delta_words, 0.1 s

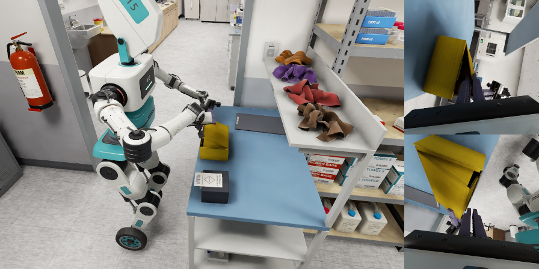R 1 670 1000, 7 73 68, -99 12 -4, 6. L 74 694 1067, 19 11 -98, 36 -93 -4, 7. Base. Camera 1621, 1 58 81, 100 -2 0

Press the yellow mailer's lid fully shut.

R right 2 up 18 near 12 tipnear 5 ccw 12 tipright 10 open 21 L left 1 down 2 away 1 tipaway 0 close 7 B500500500
